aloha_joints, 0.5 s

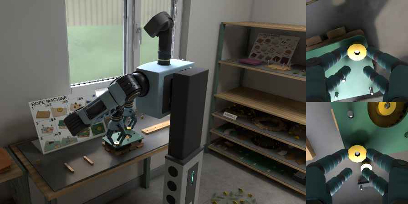R joints 82 33 -114 112 -108 67 -163, 366 -93 80, 0 0 -100, 39 92 0, 24, tips 18 -19 132, 19 21 132, -19 16 131, -19 -16 131. L joints 43 42 -83 129 -135 91 145, 287 95 80, 4 -1 -100, 49 87 1, 26, tips 18 21 131, 19 -21 132, -19 -19 131, -19 19 131. Torso joints 764. Base. Camera -686 1075 820, 56 -76 -34, -79 -61 4
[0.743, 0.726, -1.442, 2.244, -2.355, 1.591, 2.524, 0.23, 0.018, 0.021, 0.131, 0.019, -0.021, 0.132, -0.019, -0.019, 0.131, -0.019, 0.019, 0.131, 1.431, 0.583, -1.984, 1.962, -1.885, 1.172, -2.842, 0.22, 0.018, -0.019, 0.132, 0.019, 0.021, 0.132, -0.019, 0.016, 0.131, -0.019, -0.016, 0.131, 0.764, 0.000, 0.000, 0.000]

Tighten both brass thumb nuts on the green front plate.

[0.870, 0.721, -1.581, 2.260, -2.299, 1.513, 1.821, 0.06, 0.019, 0.000, 0.123, 0.019, 0.009, 0.117, -0.019, 0.008, 0.119, -0.019, -0.008, 0.119, 1.369, 0.647, -1.931, 2.020, -1.946, 1.220, -2.047, 0.06, 0.018, -0.002, 0.124, 0.019, -0.006, 0.120, -0.019, -0.005, 0.121, -0.019, 0.006, 0.121, 0.764, 0.000, 0.000, 0.000]
